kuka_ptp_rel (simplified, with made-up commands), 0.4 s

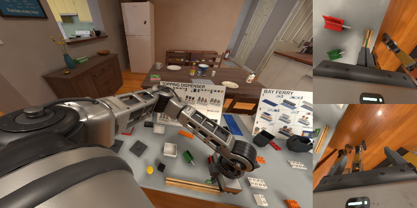R joints 105 79 -100 143 -85 91 -116, 270 -260 260, 0 0 -100, 0 -100 0, 110. L joints 74 14 -101 98 -109 77 34, 364 -5 86, 1 -1 -100, -80 -59 0, 2. Torso joints 474. Base. Head 45 38. Camera 101 61 580, 56 56 -61, 71 -71 0

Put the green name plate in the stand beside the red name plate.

R: PTP_REL {A1 0.01, A2 0.10, A3 0.01, A4 0.00, A5 0.01, A6 0.01, A7 -0.10}
L: PTP_REL {A1 4.22, A2 16.21, A3 -0.42, A4 12.48, A5 1.86, A6 -0.22, A7 -4.39}
L: GRIP(0.2)
